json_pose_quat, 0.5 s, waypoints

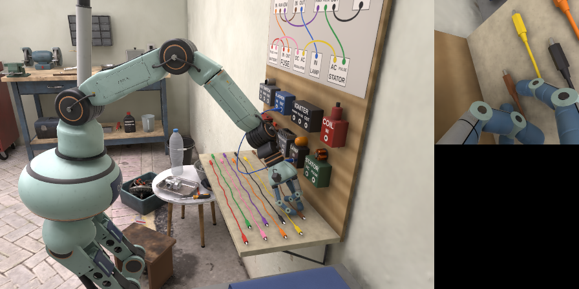R 658 -262 24, 41 -49 -77, -48 60 -64, 31, tips 0 29 102, 18 11 147, -18 10 146. Base. Camera 329 -1035 547, 9 92 -37, 100 -9 1
{"arm": {"position": [0.658, -0.262, 0.024], "rotation": [0.117, -0.311, 0.888, -0.318], "gripper": 0.031, "thumb": [0.000, 0.029, 0.102], "index": [0.018, 0.011, 0.147], "middle": [-0.018, 0.010, 0.146]}, "base": [0.000, 0.000, 0.000]}

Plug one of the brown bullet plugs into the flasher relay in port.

{"arm": {"position": [0.658, -0.262, 0.012], "rotation": [0.115, -0.306, 0.890, -0.320], "gripper": 0.034, "thumb": [0.000, 0.028, 0.102], "index": [0.019, 0.015, 0.148], "middle": [-0.018, 0.014, 0.148]}}
